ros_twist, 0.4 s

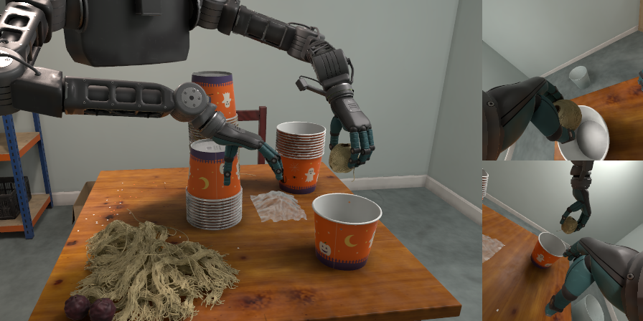R 512 14 230, 15 14 -98, 64 74 20, 96, tips 15 -12 123, 21 106 124, 4 106 126, -12 106 122. L 631 195 266, 0 -1 -100, -96 27 0, 52, tips 15 -8 124, 21 -76 125, 4 -74 125, -12 -70 122. Base. Camera 1141 -565 578, -71 62 -34, 65 76 1

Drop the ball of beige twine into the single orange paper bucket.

right_twist: {linear: {x: -0.031, y: -0.065, z: 0.028}, angular: {x: 0.00, y: 0.00, z: 0.00}}
right_gripper: {position: 0.096}
right_thumb: {thumb_x: 0.000, thumb_y: 0.000, thumb_z: 0.000}
right_index: {index_x: 0.000, index_y: 0.000, index_z: 0.000}
right_middle: {middle_x: 0.000, middle_y: 0.000, middle_z: 0.000}
right_ring: {ring_x: 0.000, ring_y: 0.000, ring_z: 0.000}
left_twist: {linear: {x: 0.010, y: 0.003, z: -0.075}, angular: {x: 0.02, y: -0.01, z: 0.02}}
left_gripper: {position: 0.037}
left_thumb: {thumb_x: 0.000, thumb_y: 0.000, thumb_z: 0.000}
left_index: {index_x: 0.000, index_y: 0.000, index_z: 0.000}
left_middle: {middle_x: 0.000, middle_y: 0.000, middle_z: 0.000}
left_ring: {ring_x: 0.000, ring_y: 0.000, ring_z: 0.000}
cmd_vel: {linear: {x: 0.000, y: 0.000}, angular: {z: 0.000}}
